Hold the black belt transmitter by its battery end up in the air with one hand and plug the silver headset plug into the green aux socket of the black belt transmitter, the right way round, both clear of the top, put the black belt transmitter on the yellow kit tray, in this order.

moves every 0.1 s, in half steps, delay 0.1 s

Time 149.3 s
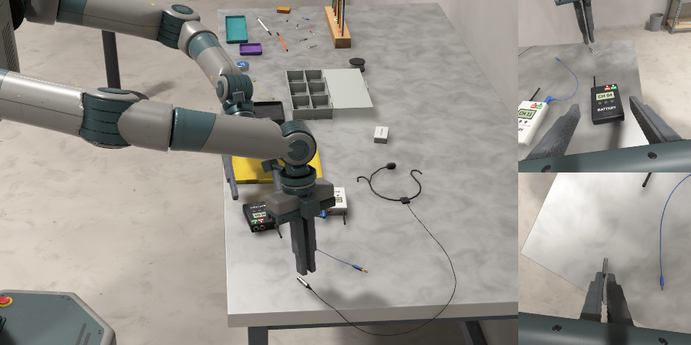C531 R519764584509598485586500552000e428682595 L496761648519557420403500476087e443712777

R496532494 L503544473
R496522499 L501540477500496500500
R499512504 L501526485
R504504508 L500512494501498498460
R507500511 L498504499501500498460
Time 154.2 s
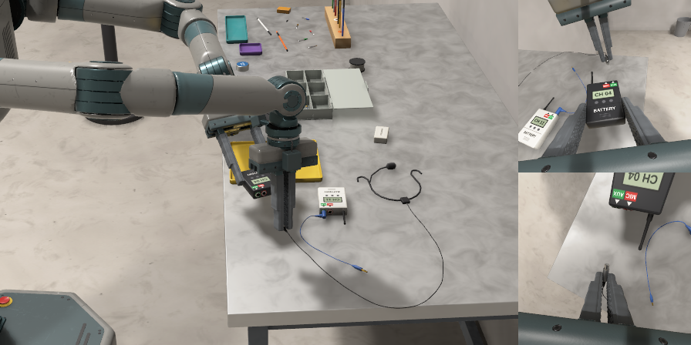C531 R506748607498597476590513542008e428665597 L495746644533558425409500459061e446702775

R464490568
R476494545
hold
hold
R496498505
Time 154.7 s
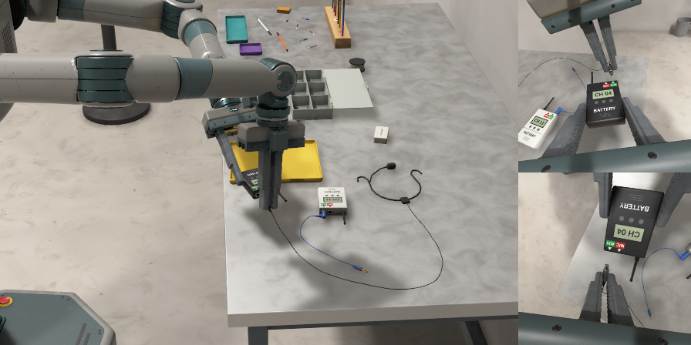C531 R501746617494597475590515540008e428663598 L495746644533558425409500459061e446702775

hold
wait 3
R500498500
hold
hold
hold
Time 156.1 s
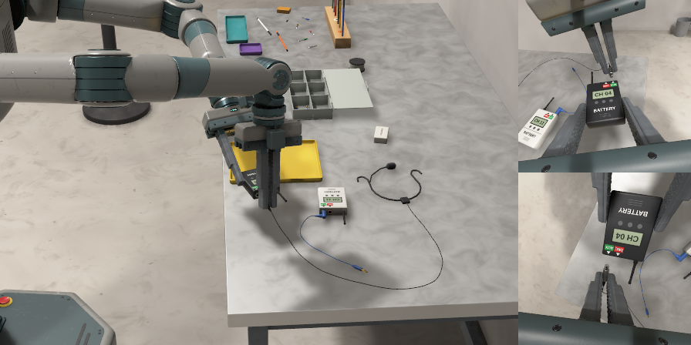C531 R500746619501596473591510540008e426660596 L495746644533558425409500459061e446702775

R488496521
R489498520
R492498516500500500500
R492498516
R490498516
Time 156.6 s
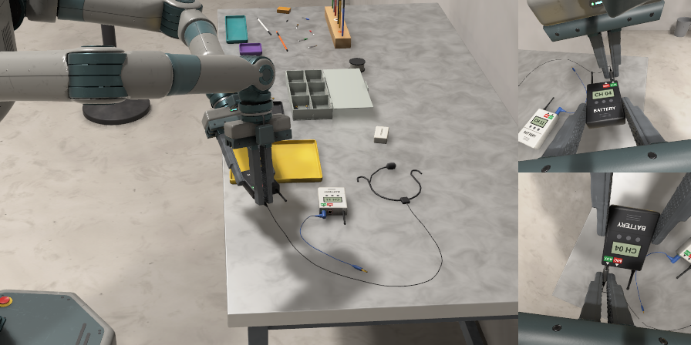C531 R499746622507596472591505540008e426659595 L495746644533558425409500459061e446702775

R490498518
R488496521
R488496523
R489496526504498501500
R490498524
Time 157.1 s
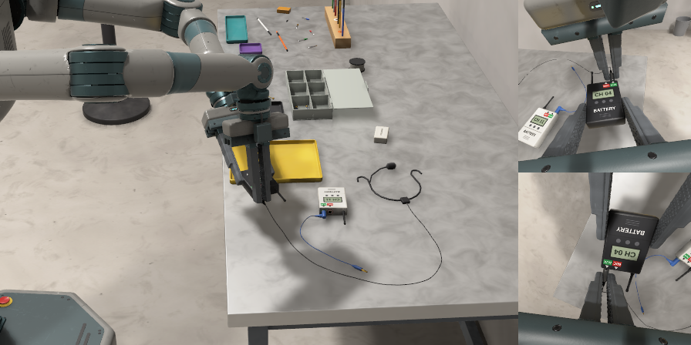C531 R498746624507595471592505540008e426659596 L495746644533558426409500459061e446702775

R492496518
R496498507502500501500
R500496500
R502496494500500500500
R503496492
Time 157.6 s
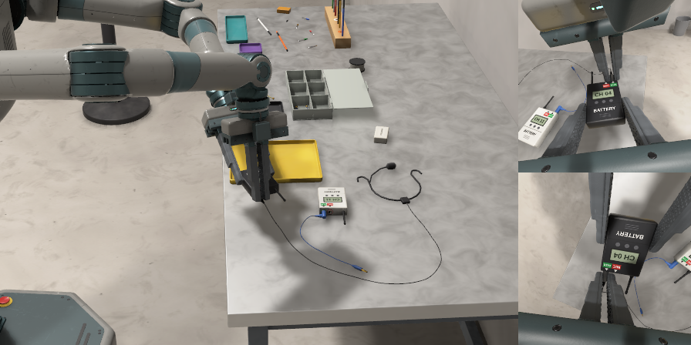C531 R498746625507595471591505540008e426659596 L495746644533558426409500459061e446702775

hold
hold
hold
hold
R497498501
R497498503498500499512
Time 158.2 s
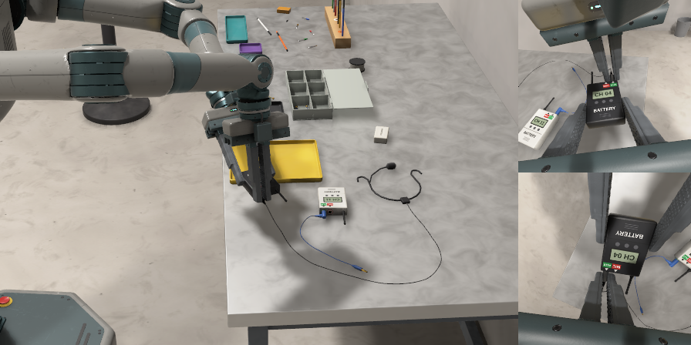C531 R498746624507596471591505540008e426659595 L495746644534558425409500459061e446702775

hold
hold
hold
R497494501
R499476497
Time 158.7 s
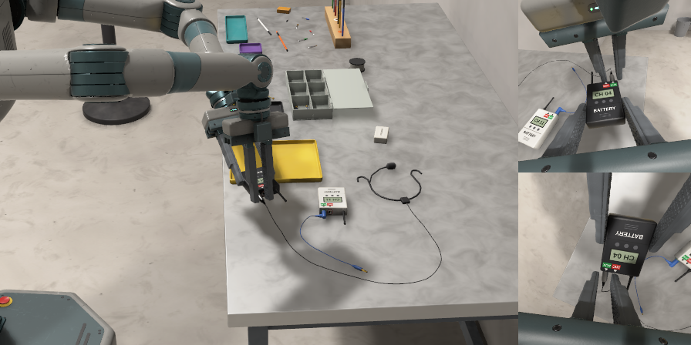C531 R498746624507595471591506540020e426659596 L495746644533558425409500459061e446702775

R501456490503500499507 L498498506
R510430478512500502500 L503500522
R514416465525500507516 L507502547
R520414454537500509500 L514506583
R521420450541500510503 L522510613
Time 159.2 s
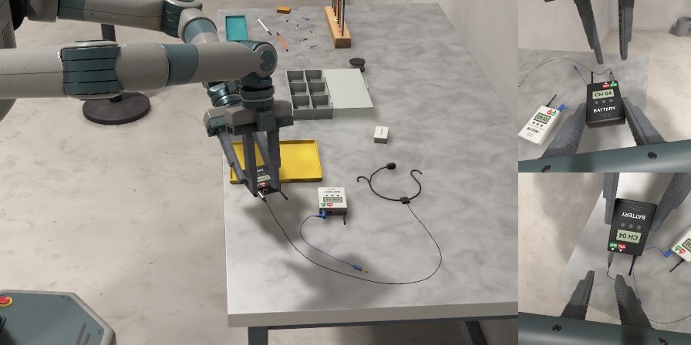C531 R500736621506597478591504541036e424656593 L496746647534558426409500459061e445702777

R519434458537500509500 L526512634e477490604
R515450469530500506500 L529512643
R508468484520500505500 L530512648
L529512650
R499492497 L529512650
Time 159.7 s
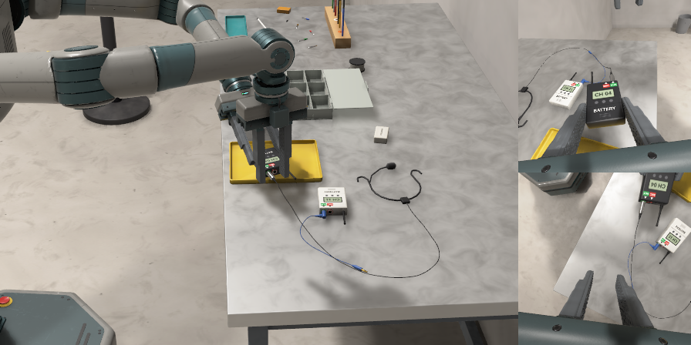C531 R503725613501600499591500541039e421657588 L502749673534557425409500459061e441701797

L530514648
L529514645
L529518639e454516573
L522532620
L518548595
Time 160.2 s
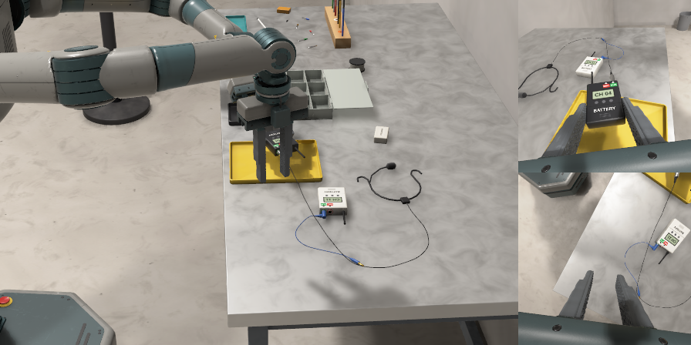C531 R503725613500600500591500541039e421657588 L509753704533557425409500459061e430703818

L510564558
L505568529
L501560511
L499544504
L497524501
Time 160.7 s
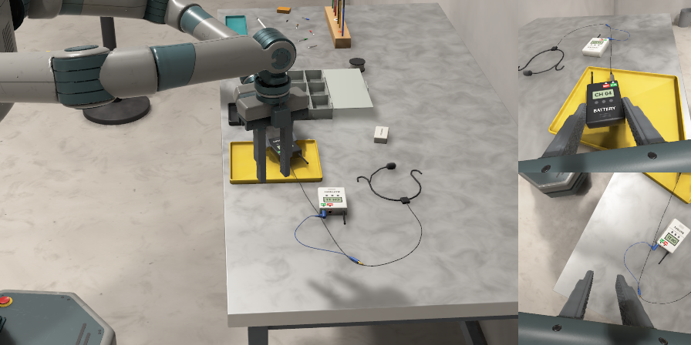C531 R504725613500600500591500541039e421657588 L510765711533558425409500459061e427711820

L498510499501500498527
L496502499
hold
hold
L497496501
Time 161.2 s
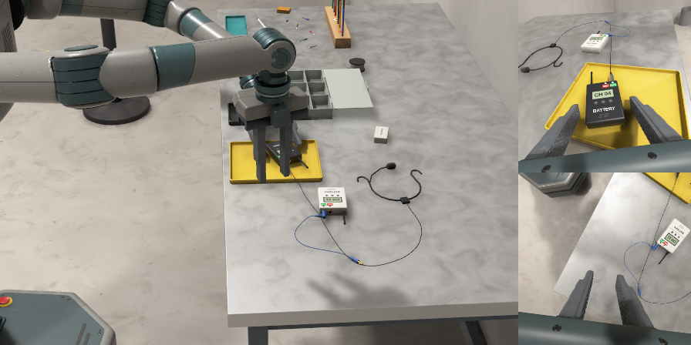C531 R503725613500600500591500541039e421657588 L510767711534557425409500459088e426712819

L495480509
L489458520
L482424534
L476396545
L476376545
L480370540
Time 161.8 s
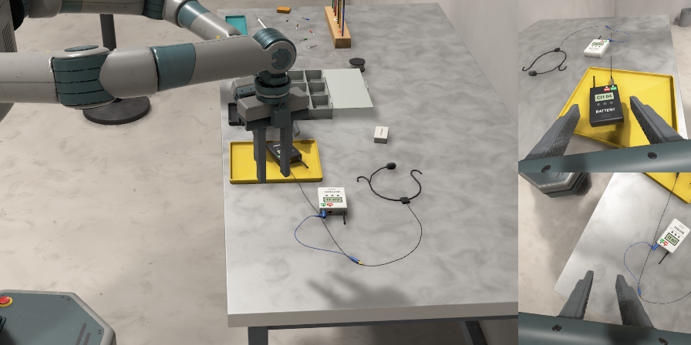C531 R504725613500600500591500541039e421657588 L508756717534557426409501459088e423704827

L484386528
L487410519e497452516
L492442510e499468508
Le504482499
hold
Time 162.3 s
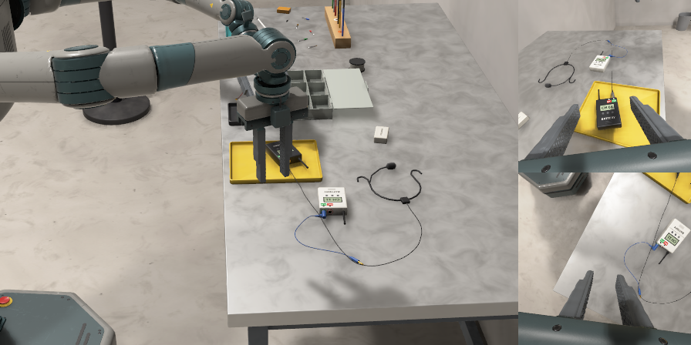C531 R503725613500600500591500541039e421657588 L506737721534557426409501459088e422695831

hold
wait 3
L496498499
R497498497 L497498497
hold
hold
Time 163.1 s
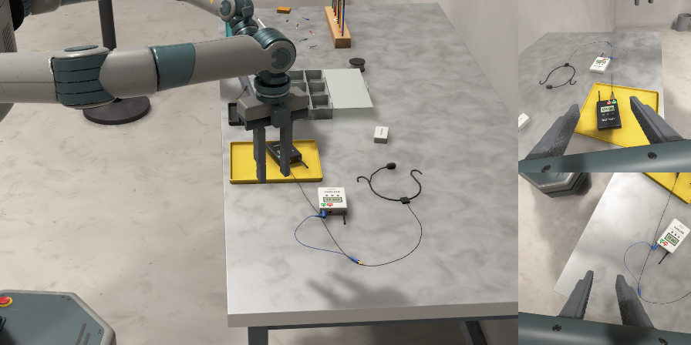C531 R503725613500600500591500541039e421657588 L506736721534557425409500459088e422695831

R496500499
hold
hold
hold
hold
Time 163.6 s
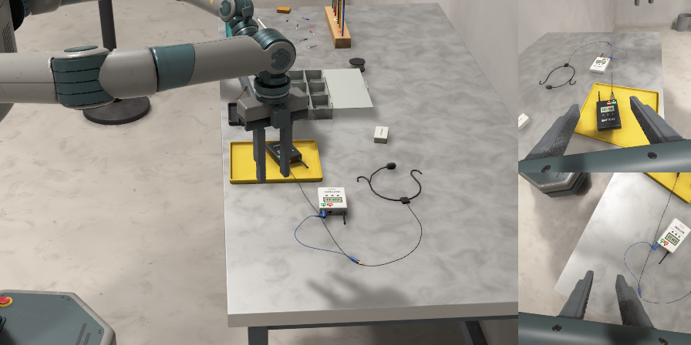C531 R503725613500600500591500541039e421657588 L506736721534557425409500459088e422695831

hold
hold
hold
hold
hold
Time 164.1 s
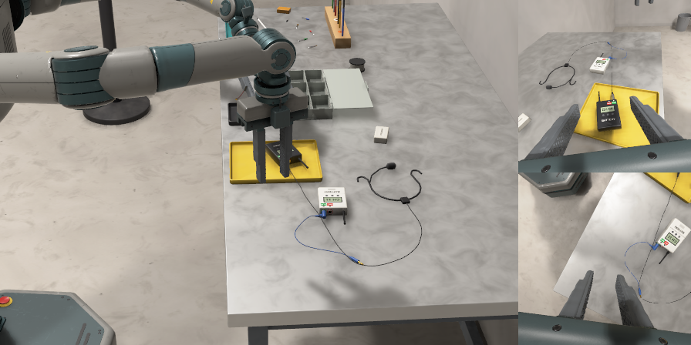C531 R503725613500600500591500541039e421657588 L506736721534557425409500459088e422695831

done
